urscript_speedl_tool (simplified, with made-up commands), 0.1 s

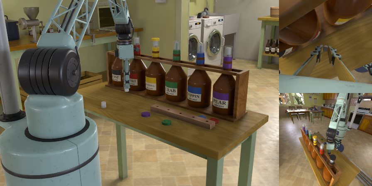R -92 507 1706, 0 100 1, 19 0 -98, 24. Camera 586, -1 32 95, 100 3 0

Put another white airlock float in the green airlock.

speedl(in_tool([0.038, 0.097, -0.222, 0.00, 0.00, 0.00]), a=5)
rq_move(223)
